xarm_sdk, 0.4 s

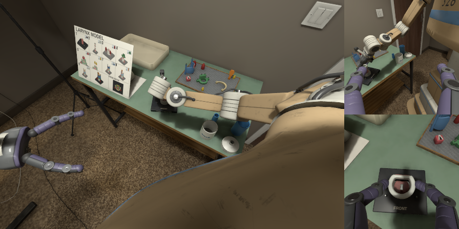R 520 -265 110, 52 -35 -78, -57 -82 -1, 46, tips 0 -31 146, 0 32 146. L 315 91 341, -24 -93 -28, -96 26 -4, 126, tips 0 75 146, 0 -74 147. Base. Camera 76 -36 667, 45 -29 -84, -53 -85 0
right.set_servo_cartesian([519.7, -264.5, 110.0, -179.0, -38.9, -35.1])
right.set_gripper_position(311)
right.move_thumb(0.0, -31.2, 145.8)
right.move_index(0.0, 31.5, 146.3)
left.set_servo_cartesian([314.6, 91.1, 341.4, -171.3, -73.8, -113.4])
left.set_gripper_position(850)
left.move_thumb(0.0, 74.6, 146.0)
left.move_index(0.0, -74.1, 146.5)
base.move(0.0, 0.0, 0.0)

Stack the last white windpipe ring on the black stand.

right.set_servo_cartesian([519.2, -264.0, 105.7, -178.9, -39.0, -35.1])
right.set_gripper_position(210)
right.move_thumb(0.0, -16.9, 142.8)
right.move_index(0.0, 11.5, 141.3)
left.set_servo_cartesian([314.3, 91.3, 341.5, -171.5, -73.8, -113.3])
base.move(-0.2, 0.1, 0.0)
